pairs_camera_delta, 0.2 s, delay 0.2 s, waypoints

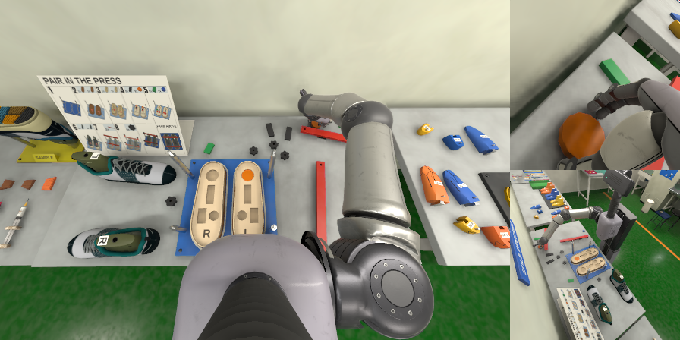R 287 -218 786, 0 17 99, 100 -1 0, 56, tips 13 5 104, 20 73 105, 5 75 105, -8 34 55. Base. Head 0 66. Camera 1443, 0 -41 -91

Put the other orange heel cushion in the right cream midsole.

position x=+1 y=+0 z=+1 rotation rx=+0.0 ry=-0.2 rz=+0.0 grip=-14 thumb thumb_x=+0 thumb_y=+6 thumb_z=+0 index index_x=+0 index_y=-8 index_z=+0 middle middle_x=+0 middle_y=-7 middle_z=+0 ring ring_x=+0 ring_y=+0 ring_z=-1 | base forward=+0 left=+0 turn_left=+0.0 | head pan=+1.0 tilt=-0.6
